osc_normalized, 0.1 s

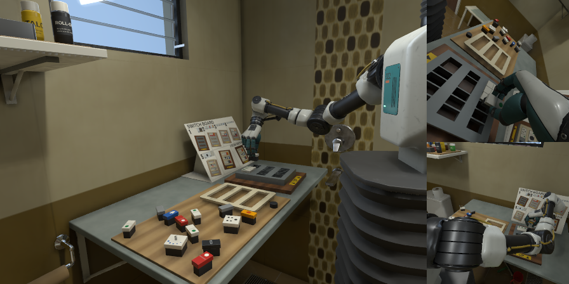R 453 -489 116, 2 6 -100, 29 96 6, 17, tips 15 30 124, 24 62 125, 6 62 125, -10 43 56, -22 42 51. Base. Camera 302 670 393, 28 -94 -18, -96 -28 -4

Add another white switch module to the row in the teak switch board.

[0.000, -0.007, -0.004, 0.000, 0.000, 0.000, 0.94, 0.000, 0.000, 0.000, 0.000, 0.000, 0.000, 0.000, 0.000, 0.000, 0.000, 0.000, 0.000, 0.000, 0.000, 0.000, 0.000, 0.000, 0.000]
